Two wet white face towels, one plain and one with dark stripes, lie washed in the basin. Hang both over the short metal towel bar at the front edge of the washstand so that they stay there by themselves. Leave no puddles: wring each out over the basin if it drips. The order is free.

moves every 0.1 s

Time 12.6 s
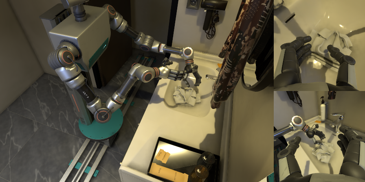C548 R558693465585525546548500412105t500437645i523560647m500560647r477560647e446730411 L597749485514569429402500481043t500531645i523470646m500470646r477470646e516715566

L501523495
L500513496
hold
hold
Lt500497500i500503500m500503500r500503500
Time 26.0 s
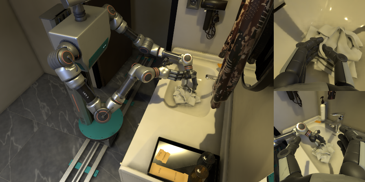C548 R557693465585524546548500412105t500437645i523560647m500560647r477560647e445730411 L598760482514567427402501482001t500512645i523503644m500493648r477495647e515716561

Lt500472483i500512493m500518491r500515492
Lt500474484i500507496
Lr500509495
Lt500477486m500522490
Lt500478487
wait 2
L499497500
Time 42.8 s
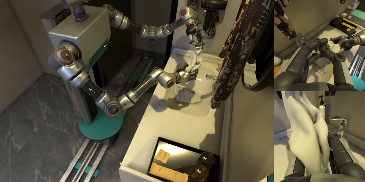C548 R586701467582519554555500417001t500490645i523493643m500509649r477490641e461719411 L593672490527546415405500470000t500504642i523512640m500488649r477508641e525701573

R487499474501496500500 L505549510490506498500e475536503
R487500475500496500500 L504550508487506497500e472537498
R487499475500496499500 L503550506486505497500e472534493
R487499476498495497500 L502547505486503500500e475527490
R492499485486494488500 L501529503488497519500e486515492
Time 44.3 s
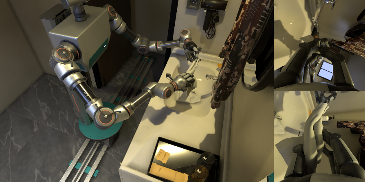C548 R578701453578517561510402515000t500492645i523494644m500510649r477489640e457697378 L595701494517521404538408487000t500502642i523512639m500488650r477508641e510721568

R500499501466492473500 L500500499491489550500
R500499501466492473500 L500500500491489550500e499501495
R500500500466492474500 L499500500491490550500
R500500500466492474500 L499499499491490550500
R500501500467492474500 L500499499491489550500
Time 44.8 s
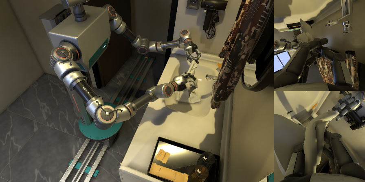C548 R579701453577517561460439568000t500493644i523495644m500510649r477488640e459691376 L594701493516521404597479512000t500501641i523512639m500487650r477509641e510721566

R500500501467492473500 L500500500491489550500e498502494
R500500500466493473500 L500500500491489550500
R500500500466493474500 L500499500491489550500m500527488
R500500500466492474500 L500499501490489550500t500484490
R500500499466492474500 L500499501490489550500e498502494
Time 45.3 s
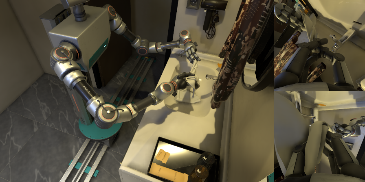C548 R579701455577517561436517575000t500493644i523497645m500511650r477488640e461689376 L594701493517520404568569527000t500500641i523512639m500487650r477509641e509722564

R500501498466493473500i500490494 L500499501491489550500
R500501497466493473500 L500499501491489550500
R500501498466493474500 L501498502490489550500
R500501497466493474500 L501498504490489550500e499501494
R499501497466493474500 L501498504490488550500e498501493
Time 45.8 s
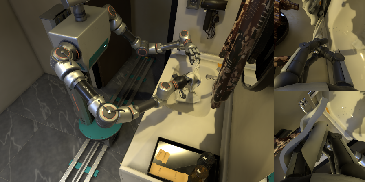C548 R579701456577517562455583532000t500494644i523497646m500511650r477488640e461690378 L594701492517521404477596517000t500500641i523512639m500487650r477509641e509722560

R500501495466494473500 L501498503490488550500r500501499e498501495
R500501495468494475500 L501498504491489547500
R500501494480497485500 L501498505494493529500
L502499505498497510500
R499500495 L502499505
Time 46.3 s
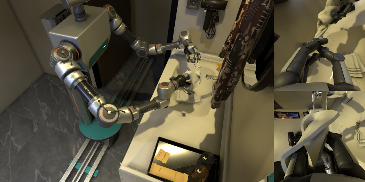C548 R579701456576517562487598489000t500494643i523497645m500511650r477487639e461692379 L593701491517521404422563500000t500500641i523512639m500488650r477510640e508722558

hold
R499500494500502500500
hold
hold
hold
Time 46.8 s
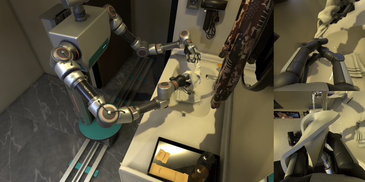C548 R579701456576517562487599489000t500494643i523497645m500511650r477487639e461692379 L593701491517521404422563500000t500500641i523512639m500488650r477510640e509722558

hold
hold
hold
hold
hold
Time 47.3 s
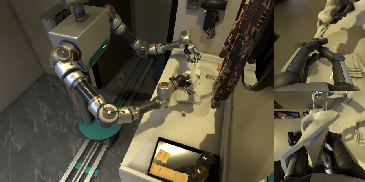C548 R579701456576517562487599489000t500494643i523497645m500511650r477487639e461692379 L593701491517521404422563500000t500500641i523512639m500488650r477510640e509722558

hold
hold
hold
hold
hold
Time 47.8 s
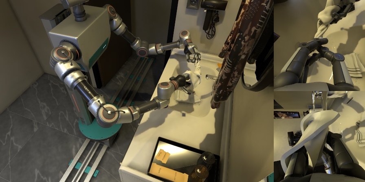C548 R579701456576517562487599489000t500494643i523497645m500511650r477487639e461692379 L593701491517521404422563500000t500500641i523512639m500488650r477510640e509722558

hold
hold
hold
hold
hold
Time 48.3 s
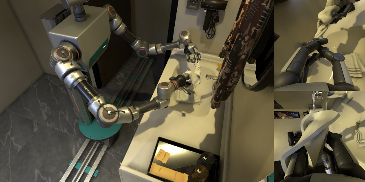C548 R579701456576517562487599489000t500494643i523497645m500511650r477487639e461692379 L593701491517521404422563500000t500500641i523512639m500488650r477510640e509722558

hold
hold
hold
hold
hold
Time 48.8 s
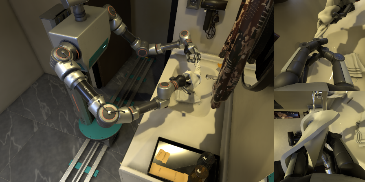C548 R579701456576517562487599489000t500494643i523497645m500511650r477487639e461692379 L593701491517521404422563500000t500500641i523512639m500488650r477510640e509722558

hold
hold
hold
hold
hold
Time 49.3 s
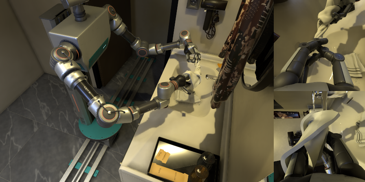C548 R579701456576517562487599489000t500494643i523497645m500511650r477487639e461692379 L593701491517521404422563500000t500500641i523512639m500488650r477510640e509722558

hold
hold
hold
hold
hold
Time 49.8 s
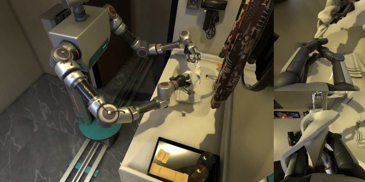C548 R579701456576517562487599489000t500494643i523497645m500511650r477487639e461692379 L593701491517521404422563500000t500500641i523512639m500488650r477510640e509722558

hold
hold
hold
hold
hold
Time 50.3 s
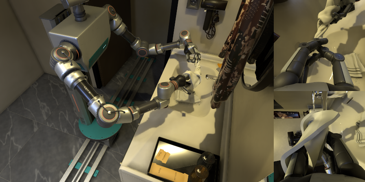C548 R579701456576517562487599489000t500494643i523497645m500511650r477487639e461692379 L593701491517521404422563500000t500500641i523512639m500488650r477510640e509722558

hold
hold
hold
hold
hold
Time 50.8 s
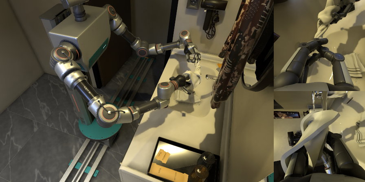C548 R579701456576517562487599489000t500494643i523496645m500511650r477487639e461692379 L593701491517521404422563500000t500500641i523512639m500488650r477510640e509722558

hold
hold
hold
R500500495503502503500 L502499505500499496500
R500500495517506514500 L502499505503503478500
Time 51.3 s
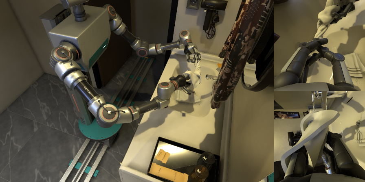C548 R579701456576517562486598489000t500494643i523496645m500511650r477487639e461692379 L593701491517521404423563500000t500500641i523512639m500488650r477510640e508722558

R499499494532509526500 L501499505507507460500e499501505
R499499494539510531500 L501499505508510451500e500501505
R500500495540511532500 L501499504509511449500e500500506
R500501496540511533500 L501499504509510449500
R499500497540511533500 L501499504509510449500
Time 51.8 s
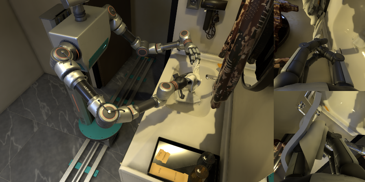C548 R579701455576517562446569548000t500495643i523496645m500512650r477488640e461690377 L594701492517521404491598519000t500500641i523512639m500487651r477510640e509722561

R499500497540511533500 L501499503509511449500
R500500498541510533500t500521487 L501499502509511449500e501499504
R501500498541510533500r500499500 L501500501509511449500
R500500499540510533500 L500500500509511449500
R500500500539509532500 L500499501509511449500
